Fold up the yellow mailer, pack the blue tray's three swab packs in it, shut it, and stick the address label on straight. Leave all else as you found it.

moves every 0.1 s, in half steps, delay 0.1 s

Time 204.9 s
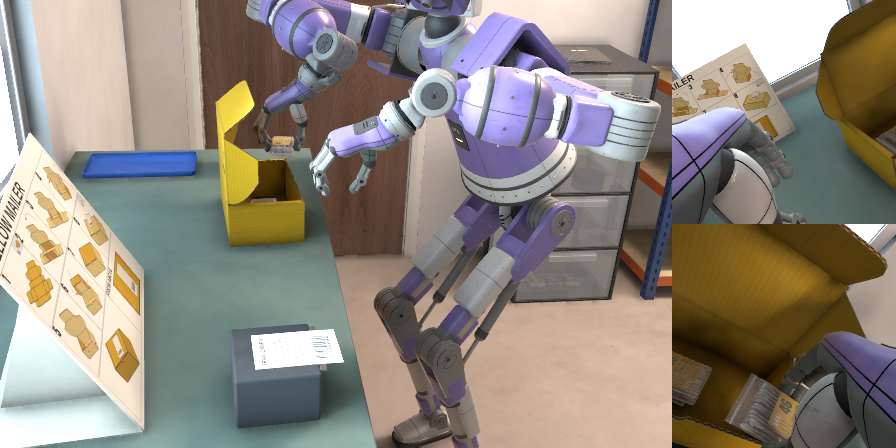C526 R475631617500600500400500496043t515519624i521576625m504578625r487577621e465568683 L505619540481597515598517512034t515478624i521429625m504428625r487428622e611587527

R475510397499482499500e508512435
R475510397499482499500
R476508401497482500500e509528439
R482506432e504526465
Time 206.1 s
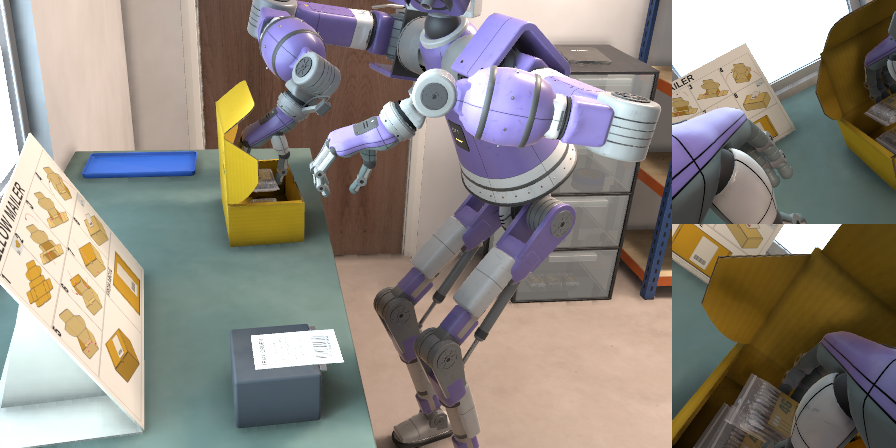C526 R468638587500600500402500479043t515519624i521576625m504578625r487577621e467575662 L505619540481597515598517512034t515478624i521429625m504428625r487428622e611587527

R500538500
R500534500t500508499i500494499r501498500
R500522500t500503500i500498500r500499500e500508497
Rt500499500i500501500m500501500r500501500e500500500
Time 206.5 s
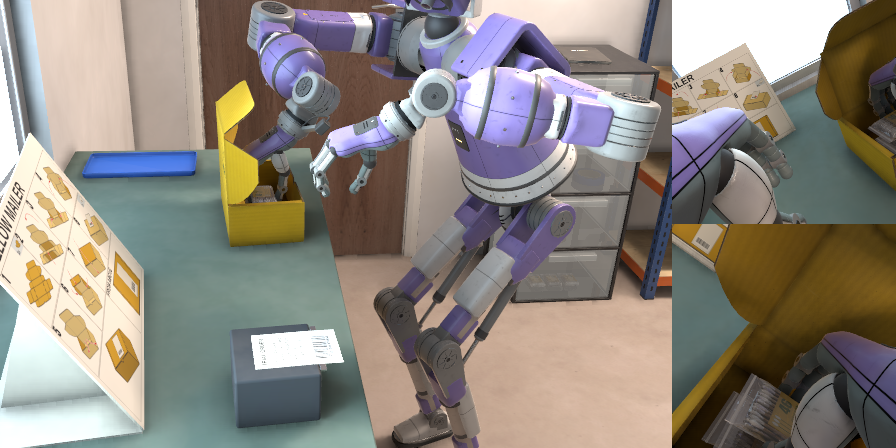C526 R468647587500600500402500480043t515519624i521576625m504578625r487577621e467580661 L505619540481597515598517512034t515478624i521429625m504428625r487428622e611587527

R500500500t500499500
R500500500t500499500i500502500m500502500r500502500
Rt500499500i500502500m500503500r500503500
Rt500496500i500504500m500505500r500505500
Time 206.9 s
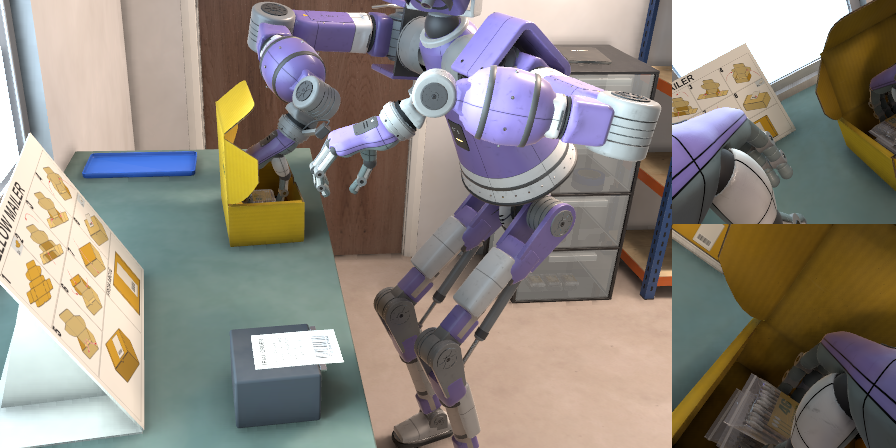C526 R468648587500600500402500480047t515516624i521578625m504579625r487579621e467581661 L505619540481597515598517512034t515478624i521429625m504428625r487428622e611587527

Rt500492500i500506500m500506500r500507500
Rm500504500r500505500
Rt500496500
hold
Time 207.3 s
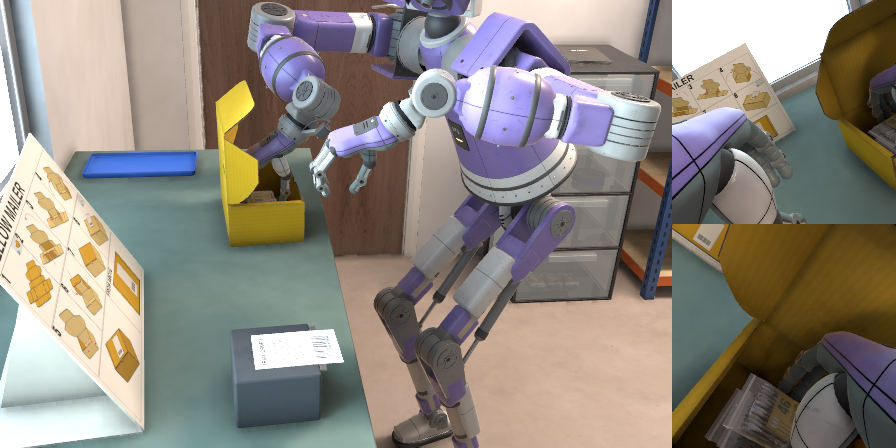C526 R468648587500600500402500480060t515509624i521584625m504585625r487586621e467581661 L505619540481597515598517512034t515478624i521429625m504428625r487428622e611587527

hold
hold
R500480500
R504458501
R516440504e503462506 Le499500499
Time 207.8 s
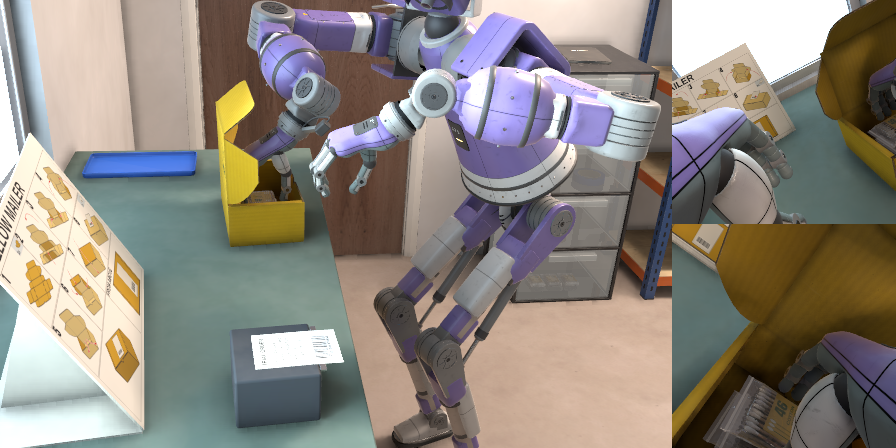C526 R468645587500600500402500480062t514508624i521585625m504585625r487586621e467580661 L505619540481597515598517512034t515478624i521429625m504428625r487428622e611587527

R533434507e507458501
R548434511e508458500
R555444512e510462496
R537466508
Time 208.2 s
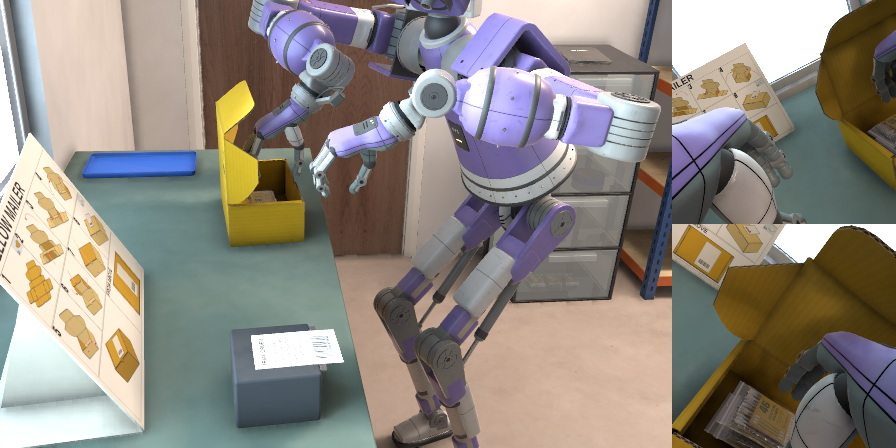C526 R476631589500600500402500480062t515508624i521585625m504585625r487586621e468572661 L505619540481597515598517512034t515478624i521429625m504428625r487428622e611587527

hold
hold
hold
hold
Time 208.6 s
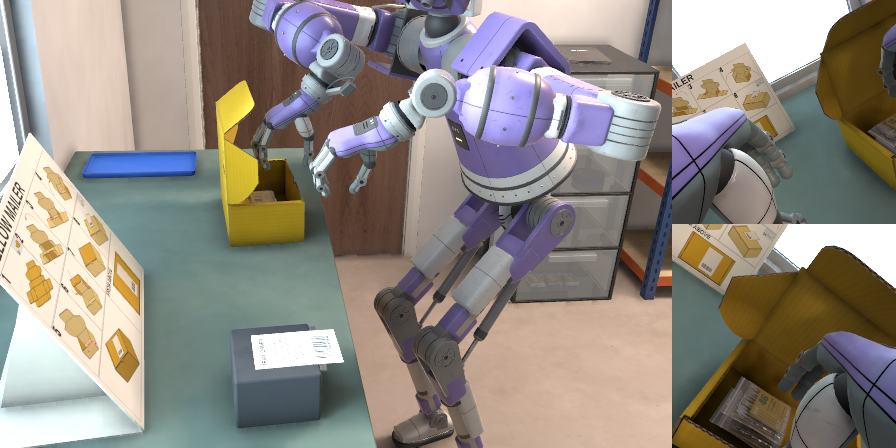C526 R479629589500600500402500480062t515508624i521585625m504585625r487586621e469569661 L505619540481597515598517512034t515478624i521429625m504428625r487428622e611586527

B499504495
B496511485
B494520475
B492526467
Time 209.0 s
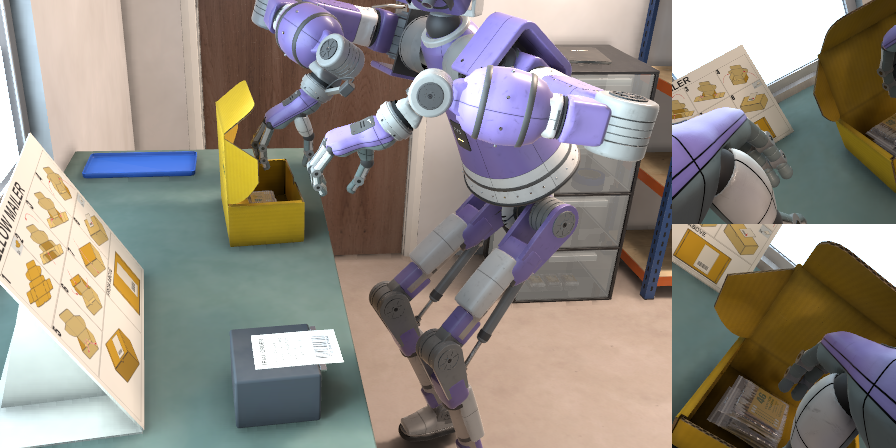C526 R479629590500600500402500483062t515508624i521585625m504585625r487586621e471569661 L503619541481597515598517510034t515478624i521429625m504428625r487428622e610586525

B492530461
B491533457
B491533457
B491531460
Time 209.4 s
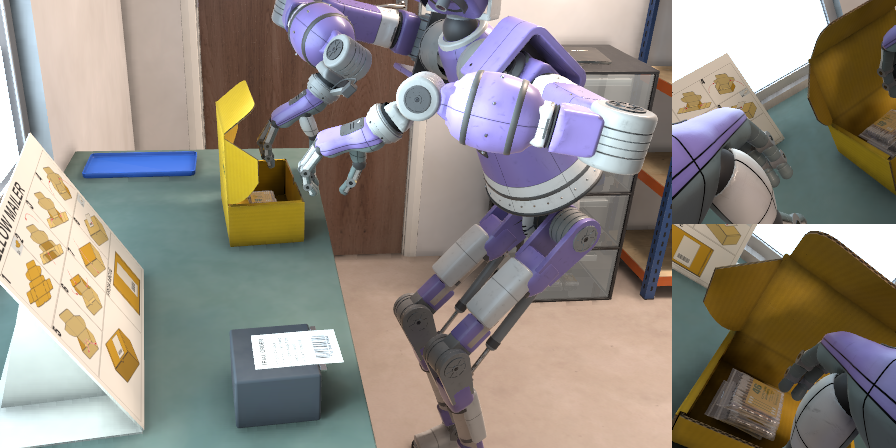C526 R482629592500600500400500494062t515508624i521585625m504585625r487586621e481569664 L500619540483597518598517498034t515478624i521429625m504428625r487428622e605586513

B492527464
R500500500 B494521472
B496513483
hold
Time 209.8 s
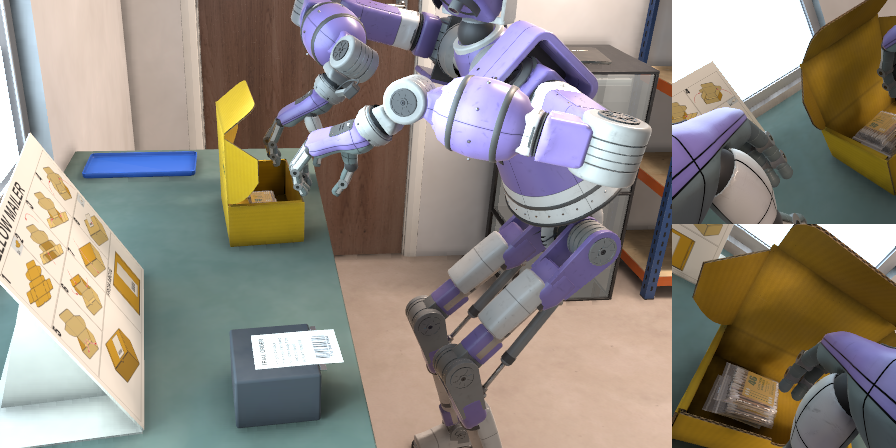C526 R484629593500600500400500504062t515508624i521585625m504585625r487586621e491569665 L497619539485597519598517489034t515478624i521429625m504428625r487428622e598586502

hold
hold
hold
hold
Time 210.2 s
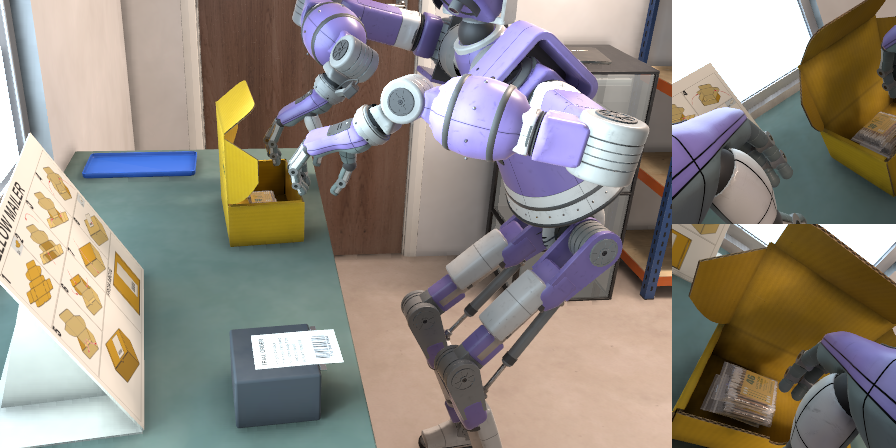C526 R484629593500600500400500504062t515508624i521585625m504585625r487586621e492569665 L497619540485597519598517488034t515478624i521429625m504428625r487428622e597586501

hold
hold
R492498545491496497500t500503500i500497500m500497500r500497500 L475502503511500491500t500503500i500497500m500497500r500497500
R483496589480494495500t500509500i500491500m500492500r500491500 L449504503524500484500t500509500i500491500m500492500r500492500
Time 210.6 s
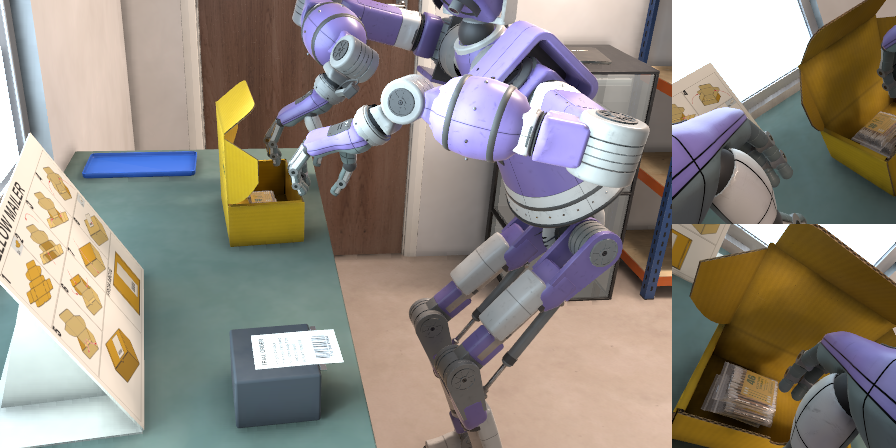C526 R484629594500600500400500504062t515508624i521585625m504585625r487586621e492569665 L496619539486597520598517489035t515478624i521429625m504428625r487427622e597586501

R477496612476492493500t500512500i500488500m500488500r500488500e512516668 L435506509528502480500t500514500i500486500m500487500r500487500
R480494612477492492500t500511500i500488500m500488500r500488500 L436504511528502480500m500489500r500489500
R481494611477492492500t500510500i500495500m500493500r500495500 L439506508528502480500
R480496609477492492500t500502500i500495500m500495500r500495500 L441506506527500481500
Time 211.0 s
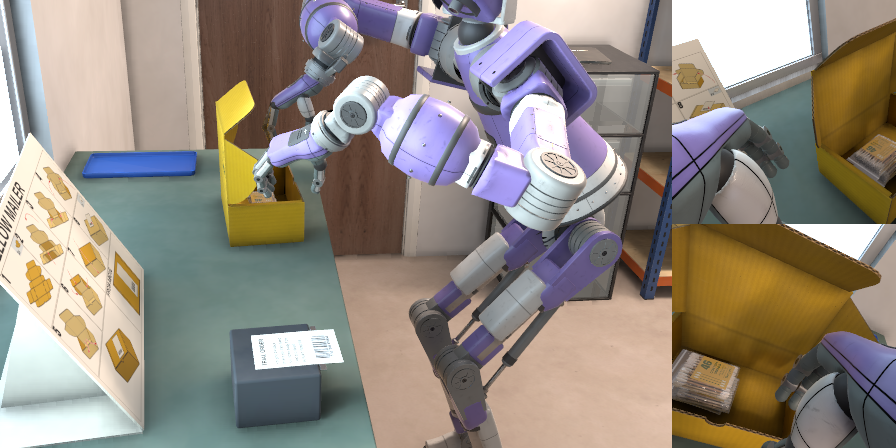C526 R480627616506598483400505498036t515521624i521571625m504572625r487572621e494572696 L484620542500591540599505490061t515491624i521415625m504415625r487414622e578603502

R479496608477494492500t500503500m500497500r500496500e588532648 L439506508527500481500
R477494609477494492500t501503500m500499500 L438506509528500480500
R471494604474492492500t501513497i499493498m500497499 L439508508528500480500
R461496594472490489500t500502500i500498500m500499500 L439508508527500481500
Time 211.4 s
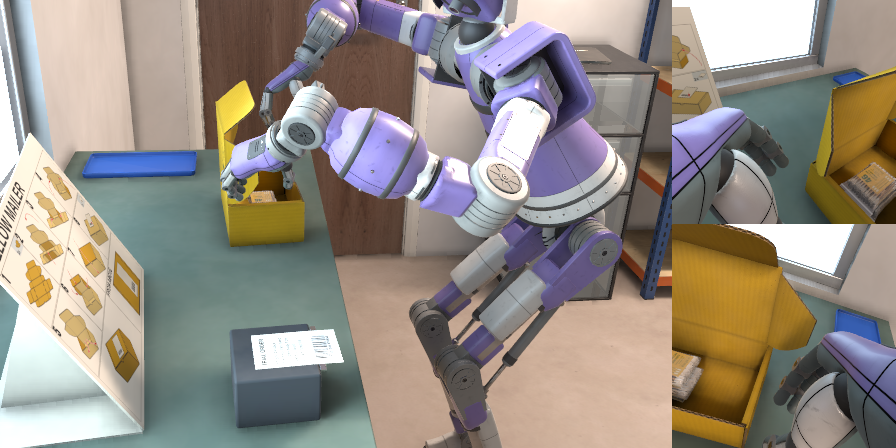C526 R476626639512593466401510491027t515526624i521568625m504569625r487568621e512580727 L471621544514580558599492488063t515492624i521414625m504414625r487413622e559609508

R448496570469490489500t500498500i500501500 L439508508527500481500
R437496545467490490500 L443508506525500483500
R428494519467488490500 L463506503517500488500
R424494498467488490500
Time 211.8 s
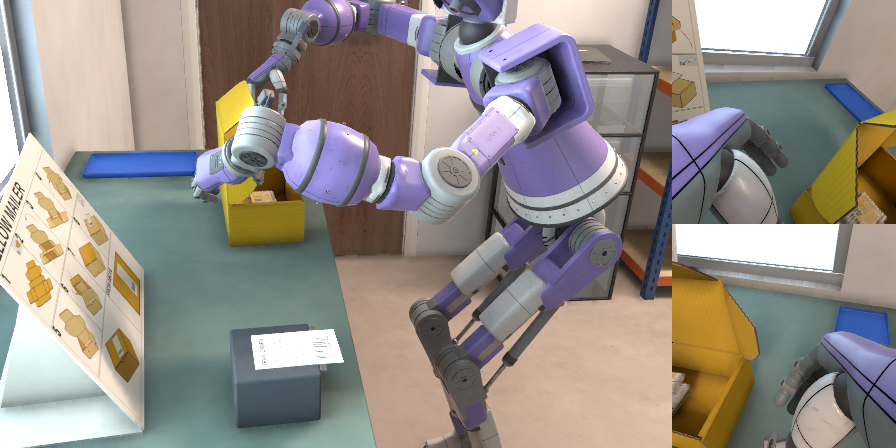C526 R465625651522582447403514480026t515526624i521567625m504568625r487568621e527585739 L460622547524565572597481485063t515492624i521414625m504414625r487413622e543609517

R421494484466490492500
R419496477467490490500e446516458
R419496474467490490500e439520448
R420496473467490490500e441528443
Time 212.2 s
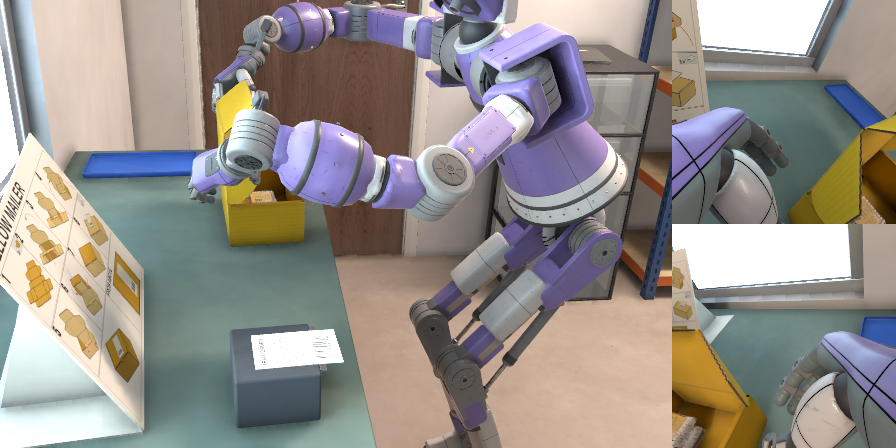C526 R448623647533565431406515469026t515526624i521567625m504568625r487568621e518588733 L459622547524564573597481485063t515492624i521414625m504414625r487413622e541609519

R453500482479494496500
R484498493 L500498500
R500500500
hold
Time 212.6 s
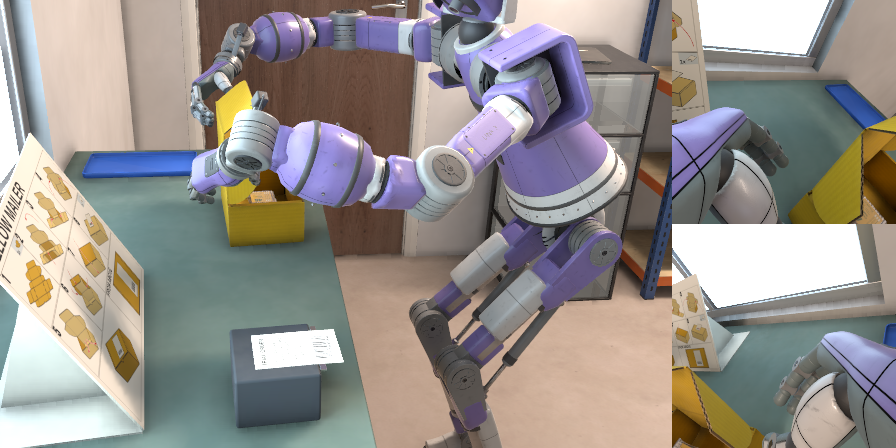C526 R440622644538555425408513463026t515526624i521567625m504568625r487568621e509593725 L459622547524564573597481485063t515492624i521414625m504414625r487413622e541609519

R500500497 L499500504
R504500479501500499500 L495500523
R507500459 L491500541
R509500448 L488500552
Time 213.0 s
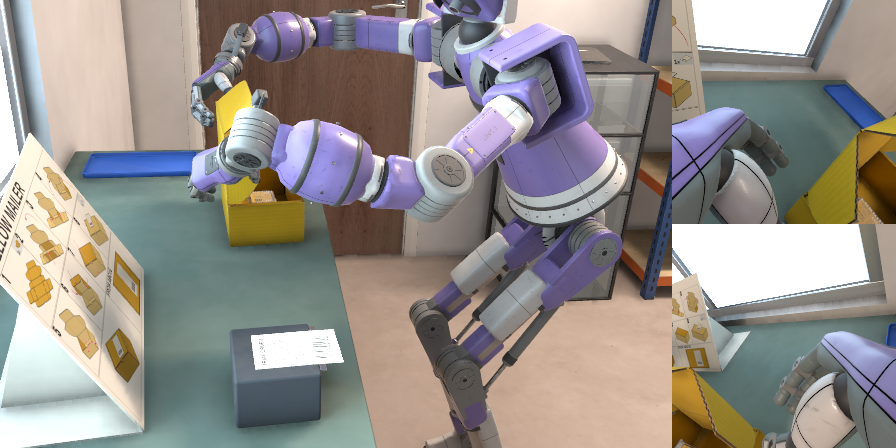C526 R440622641538555425408514463026t515526624i521567625m504568625r487568621e509593725 L459622550524564573597481485063t515492624i521414625m504414625r487413622e541609519

R508500449t500497500i500503500m500503500r500503500 L489500551
R511498457 L491500541
R510500467t500497500i500504500m500503500r500503500 L493500533
R508500474t500497500m500503500r500503500 L495500526
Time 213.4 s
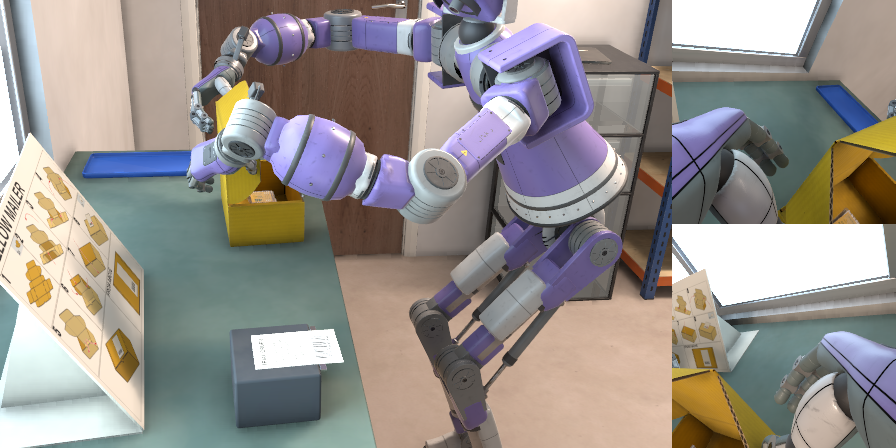C526 R442622631538555426408514463031t515524624i521570625m504570625r487571621e506592721 L456622560524564573597481485063t515492624i521414625m504414625r487413622e539611521

R508500477t500497500i500503500m500503500r500503500e494492494 L496500524e497498500
R510498476t500495500i500503500m500504500r500504500e494490494 L496500524
R510498476500502500500i500503500e493492493 L495498523
R508498474t501494500i500504500m500504500r500504500e496492493 L493500524
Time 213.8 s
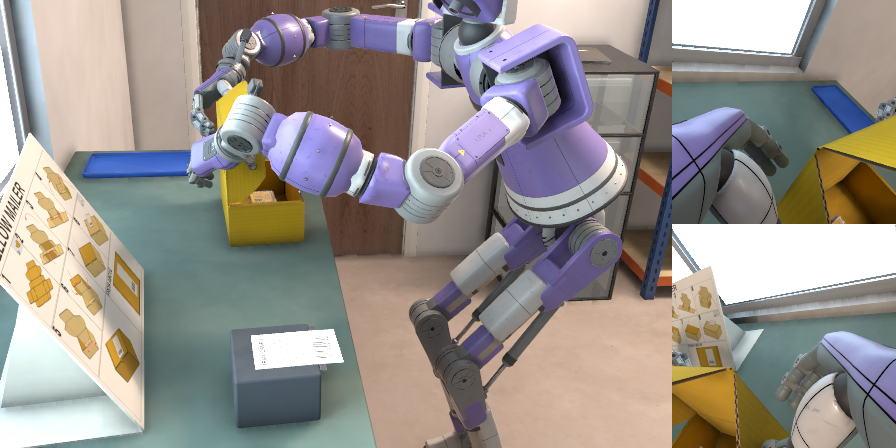C526 R444622626538555425408514463039t514520624i521574625m504574625r487575621e505591720 L455622565524564573597481485064t514493624i521414625m504414625r487413622e538611522

R507500476500504500500t501495501 L495500526t501500501
R507500476t501493500i500504500m500504500r500504500 L495500526
R508502474500504500500t502496500i500502500m500501500r500502500 L496502524t502499501
R507498479t502498500 L497500514t502498500
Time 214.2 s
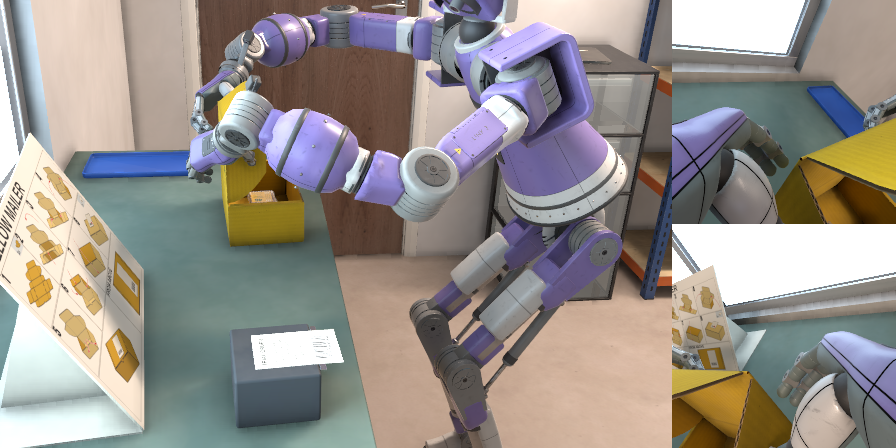C526 R446622621536555425407514465051t514512624i521578625m504579625r487579621e504590719 L454622570524564573597481485065t514494625i521414625m504414625r487413622e537612524

R503498483501504501500t502503500i500497500m500497500r500497500
R503500486501506501500t501505500i500499500m500499500 L499500501t502498500
R504500484500506500500t501511500i500496500m500498500r500495500 Lt502498500
R503500486500506500500t502517498i500492499m500497499
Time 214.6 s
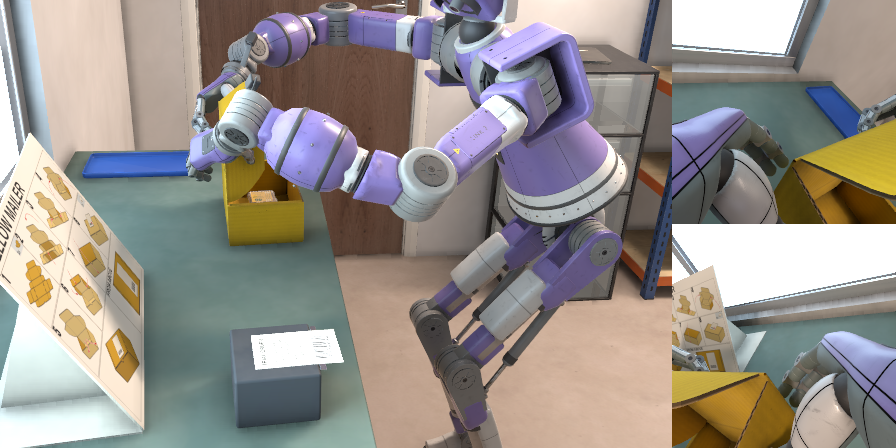C526 R446622617533556424406513469048t514514624i521577625m504577625r487577621e503588717 L454622571524564573597481485064t514493625i521414625m504414625r487413622e536612524

R501502487t502516498i500491499m500495499r500496500
R501502487500504500500t501506499i500497500m500498500r500497500 Lt502499500
R501502487500506500500t500502500i500497500m500497500r500496500
R501502487503506500500t500503500i500496500m500496500r501498500
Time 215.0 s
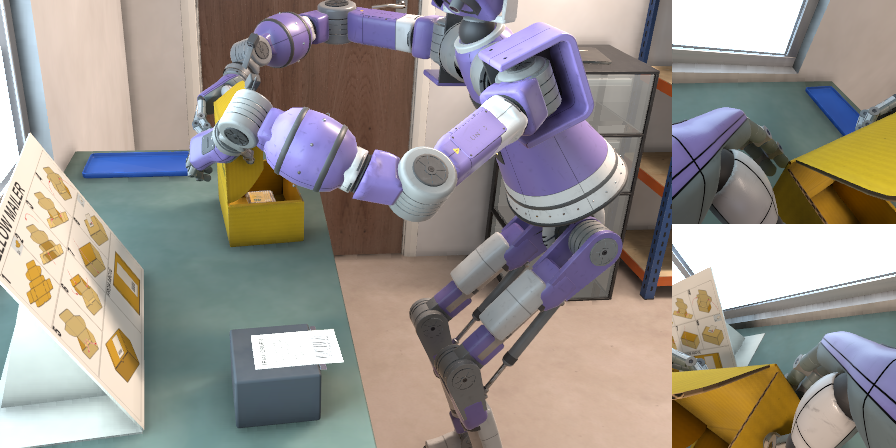C526 R446622614531556423405513472031t515526623i521571625m504573625r487573622e502586716 L454622571524564573597481485064t515493624i521414625m504414625r487413622e536612524

R501502490503506500500t501504500i500495500 Lt503498500
R501502490500506500500t501506499m500497500r500499500
R501502490500506500500t501508499i500495499m500496500r500498500
R501502490500506500500t500508499i500495499m500496500e497480494
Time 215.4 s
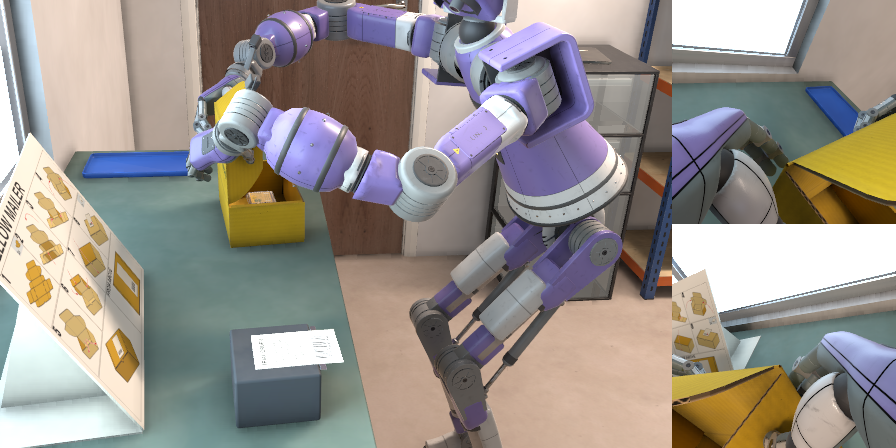C526 R446622612527556422404514476025t515528623i521567625m504569625r488571622e502584715 L454622571524564573597481485064t515493624i521414625m504414625r487413622e536612524

R500502492500504500500t500508498i500494499m500495499r500498500e496476490
R500502494503504500500t500509498i500493499m500495499r500498500e497486492
R499500496t500509498i500493499m500494499r500498499e497494494
R497502497t500510497i499493498r500498499e497498497 Lt501498500
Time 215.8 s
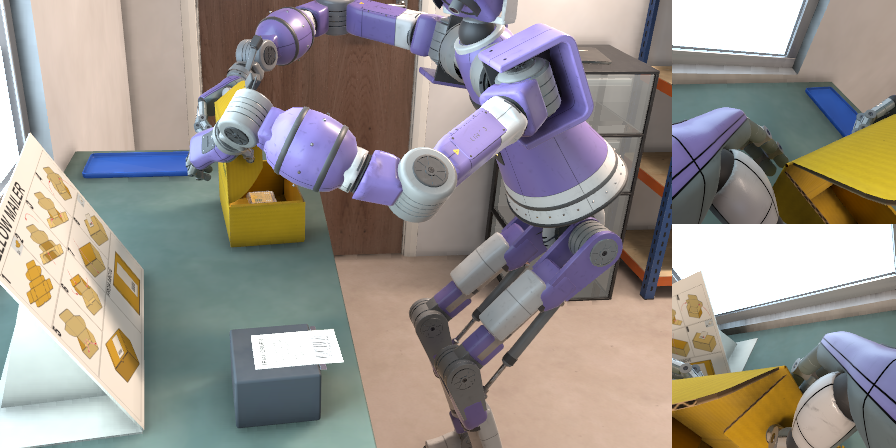C526 R446622611525557422403514480015t515534622i521563624m504565624r488569622e501580714 L454622571524564573597481485064t516493624i521414625m504414625r487413622e536612524

R496500499t500510497i499492498m500494499r500498500
R496500499r500499500
Rt500504499i500496499
R496500499i500497500m500498500r500499500 Lt501499500
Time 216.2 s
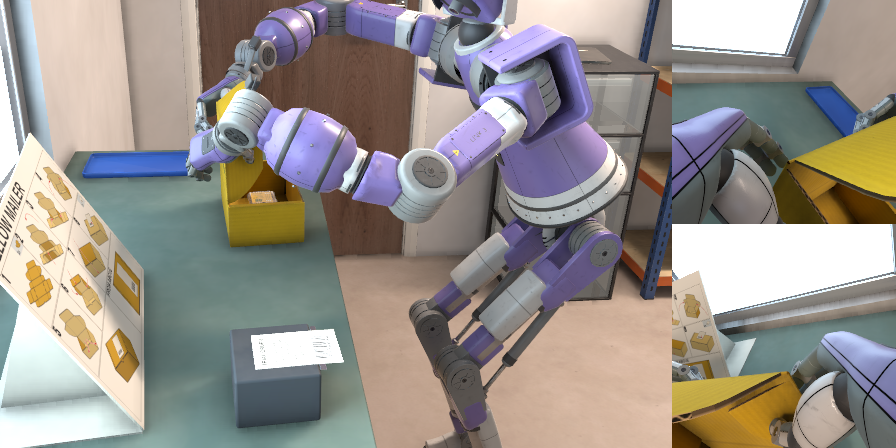C526 R445622611524557422403514480005t515539621i520558623m504560624r488567621e501580713 L454622571524564573597481485063t515492624i521414625m504414625r487413622e536612524

Rt500504499
R499502499t500505499i500496499m500497499
Rt500506499r500499500
Ri500496499
Rt500508497i500495498m500497499r500499500
Rt501510496i500494498m501496499r500499500
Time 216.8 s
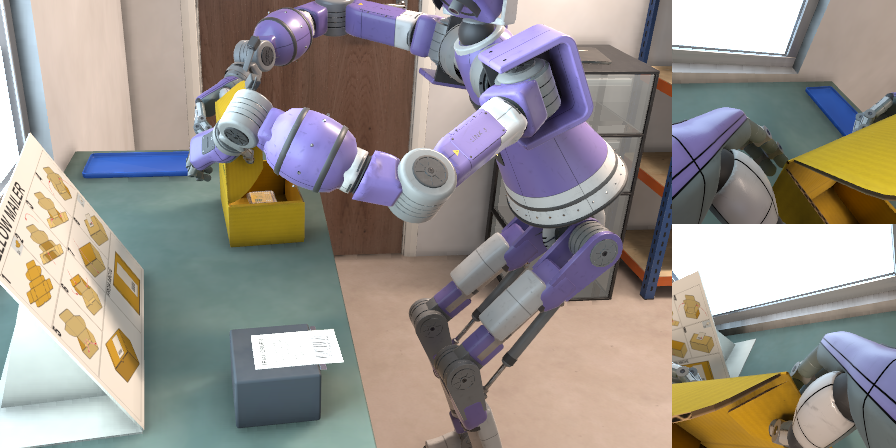C526 R445622610524557422403514480004t515539622i521557624m504559624r488565621e501580713 L454622571524564573597481485063t515492624i521414625m504414625r487413622e536612524

Rt501512495i500493497r500498500
R500502500499500501500m500495499 L501500501499500501500
R507504501497500514500i500492497m500495498 L509502511496500513500
R518506504495500526500r500499500e510494518 L516502521495500526500
R527508504493500530500t500512496m500495498r500499500e516520527 L523502520495500531500e522516486
R528510503493498527500 L523502511495500531500e545524477
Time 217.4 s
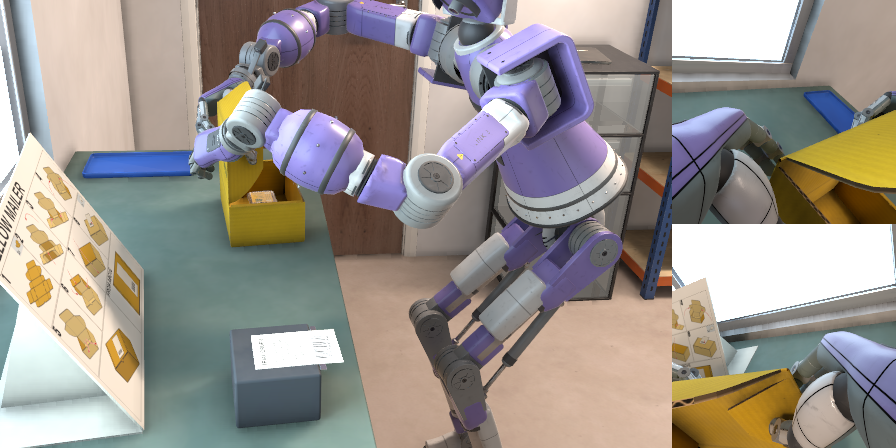C526 R446622611519558420402504480003t516540622i521557624m504558624r488563621e502579715 L455622573518568571598489485063t515492624i521414625m504414625r487413622e539615522

R524510501493498530500 L523506505495498531500t501500501
R525512503493500533500 L526510505495498531500
R525514503492500534500i499491497r500499500 L526508505493500533500
R525516503492500534500 L526512505492500534500
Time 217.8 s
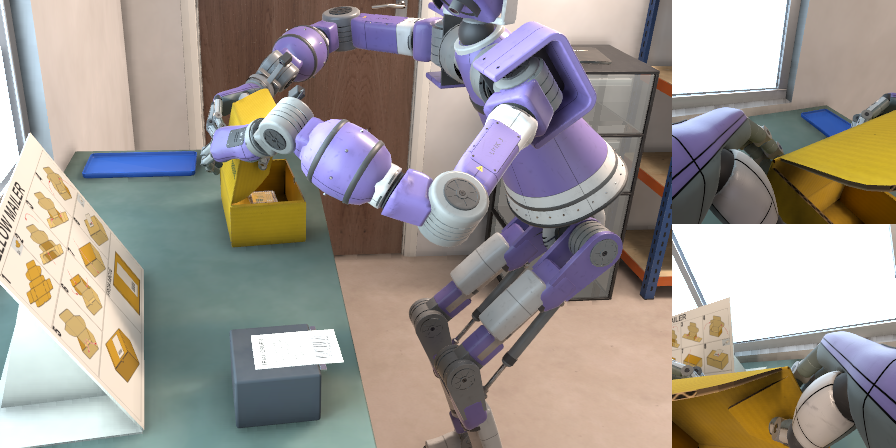C526 R451623612506557418404480480003t516540622i521557624m504559624r488562621e507594722 L460623575501573568598512486064t515493625i521414625m504414625r487413622e549620517

R525518503492500534500 L524514507493500535500t501498500
R524520501490500535500 L523516505493500535500
R523522503490500535500 L523518505493500535500
R521524501492500534500t499510496m501494497r500499500 L521518504495500534500t501498499
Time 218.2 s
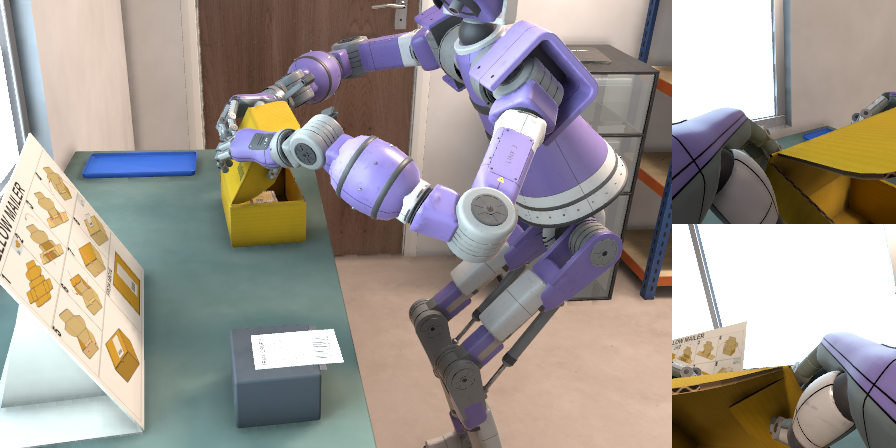C526 R455625613492551415413455481002t516541622i521558624m504559624r488561621e514612725 L465626576481575564592536484064t515493625i521414625m504414625r487413622e560625514

R518522501495500528500 L516516504495500528500
R508516500497500514500 L507508501
R501510499499500504500 Lt501499500
hold
